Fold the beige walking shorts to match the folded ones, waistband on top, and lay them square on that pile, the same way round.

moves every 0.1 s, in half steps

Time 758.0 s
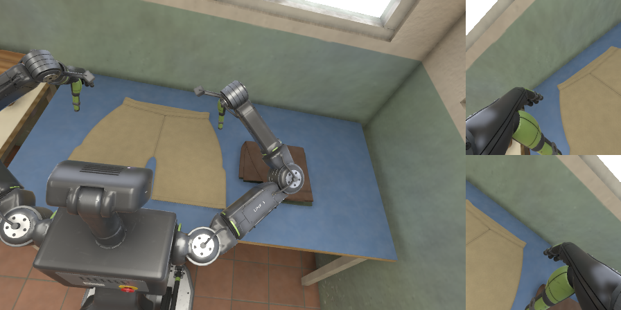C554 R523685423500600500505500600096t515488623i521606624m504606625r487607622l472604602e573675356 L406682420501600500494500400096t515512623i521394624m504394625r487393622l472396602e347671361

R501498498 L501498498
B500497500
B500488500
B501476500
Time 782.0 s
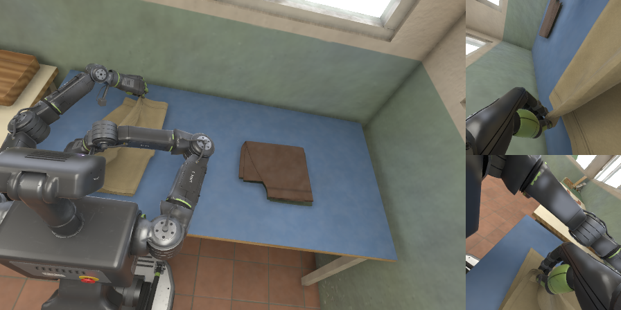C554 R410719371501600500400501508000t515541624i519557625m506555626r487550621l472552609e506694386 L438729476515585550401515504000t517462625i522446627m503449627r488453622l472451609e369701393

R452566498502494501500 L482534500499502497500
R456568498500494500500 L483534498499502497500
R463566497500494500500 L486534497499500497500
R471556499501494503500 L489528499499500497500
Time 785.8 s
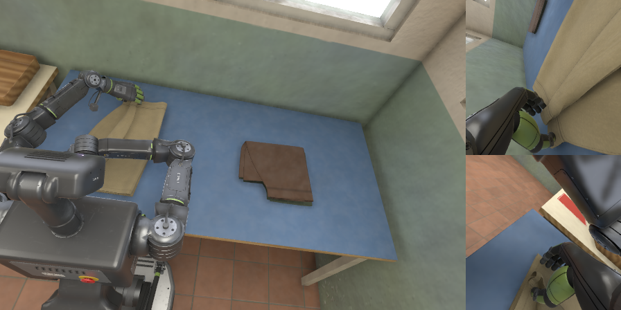C554 R394740372500600500400500502049t515515624i521578625m504579626r488579622l472581609e491707387 L427740477509586550400507505048t515485624i521422625m504422625r488422622l472419609e365706391

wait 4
L503496499
hold
hold
hold
R498496499501500503500 L496498498501500503500
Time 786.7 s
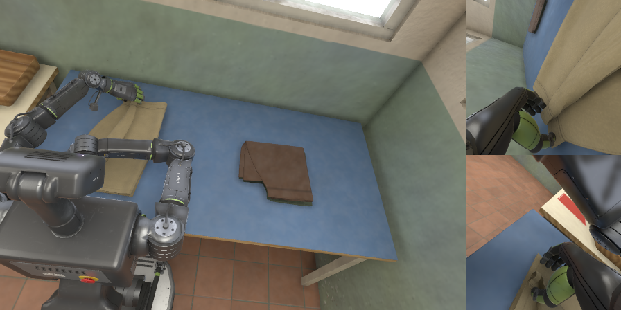C554 R394740372500600500400500502049t515515624i521578625m504579626r488579622l472581609e491707387 L428740477509586550400508505048t515485624i521422625m504422625r488422622l472419609e365706391

R494496499500500504500 L490498497e494488504
R487498498500500509500 L483496498500500504500e491488500
R483498498501500512500 L477496497500500504500
R482496500501500512500 L477498497500500504500
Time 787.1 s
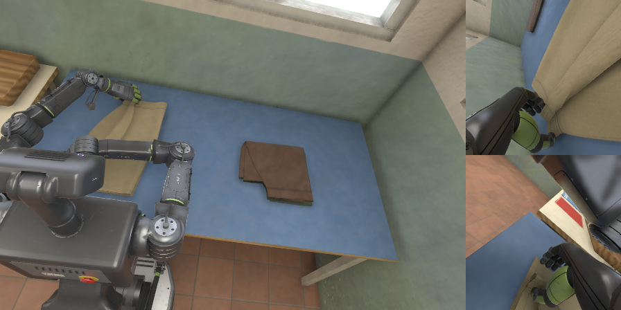C554 R391740372494600500400494502049t515515624i521578625m504579626r488579622l472581609e491708386 L424740477507586550400505505048t515485624i521422625m504422625r488422622l472419609e363704391

R482496500501500512500 L476498499499500506500
R479496501501500512500 L474498498501500507500
R479496501501500512500e500502500 L474498498502500505500
R482496500501500512500e502496501 L474498498500500504500
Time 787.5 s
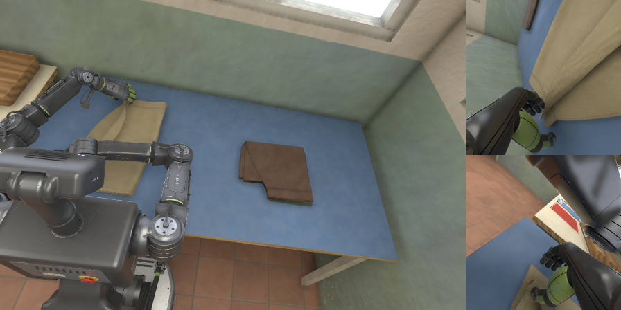C554 R385740373486599501401486502049t515515624i521578625m504579626r488579622l472581609e490710386 L418740477503586550400500505048t515485624i521422625m504422625r488422622l472419609e360704391

R482496500501500512500e502498501 L473496500499500506500
R482498500501500512500e502500501 L476496499499500506500
R482498500501500512500e497496501 L479498498500500504500
R487498500500500509500e499492502 L483498498500500504500
